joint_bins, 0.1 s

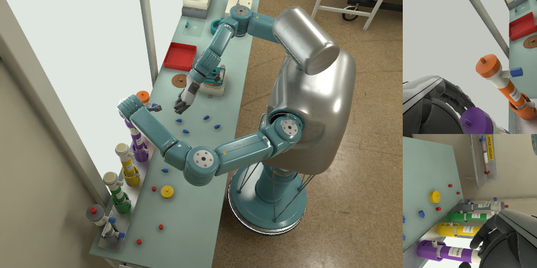R joints 102 6 -89 96 64 -47 -14, 494 161 259, 60 14 -79, -21 98 1, 14, tips 18 27 107, 17 67 107, 6 44 74. L joints 113 54 -96 78 107 -61 -17, 609 303 283, 0 0 -100, -78 63 0, 51, tips 15 -13 125, 21 -79 125, 4 -79 125. Torso joints 261. Base. Camera 136 873 1254, 18 -52 -83, -93 -37 3

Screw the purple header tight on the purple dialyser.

128 128 128 128 128 128 128 37 128 128 128 128 128 128 128 128 128 135 128 120 142 98 127 187 154 128 128 128 128 128 128 128 128 128 128 128 128 128
